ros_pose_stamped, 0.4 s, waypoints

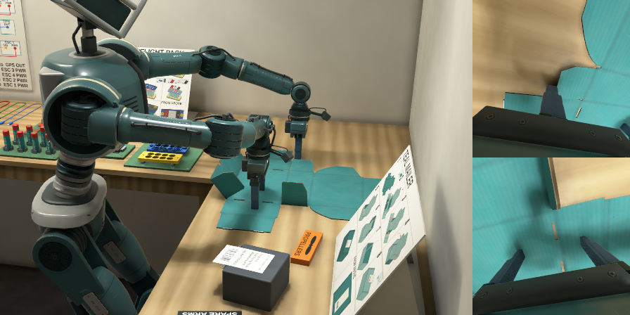R 454 39 15, 0 0 -100, -20 -98 0, 110. L 599 314 22, -2 -11 -99, -21 -97 11, 0. Base. Camera 352 -1515 779, 2 92 -38, 100 -3 0
right_pose: {position: {x: 0.4536, y: 0.0395, z: 0.0147}, orientation: {x: -0.995, y: 0.102, z: -0.001, w: 0.000}}
right_gripper: {position: 0.1098}
left_pose: {position: {x: 0.5994, y: 0.3145, z: 0.0216}, orientation: {x: 0.993, y: -0.104, z: -0.005, w: 0.056}}
left_gripper: {position: 0.0000}
base: {forward: 0.0000, left: 0.0000, turn_left: 0.000}

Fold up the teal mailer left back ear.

right_pose: {position: {x: 0.4550, y: 0.0422, z: -0.0023}, orientation: {x: -0.995, y: 0.101, z: 0.000, w: 0.006}}
right_gripper: {position: 0.1100}
left_pose: {position: {x: 0.5965, y: 0.2934, z: 0.0396}, orientation: {x: 0.975, y: -0.105, z: -0.021, w: 0.194}}
base: {forward: 0.0000, left: -0.0001, turn_left: 0.000}
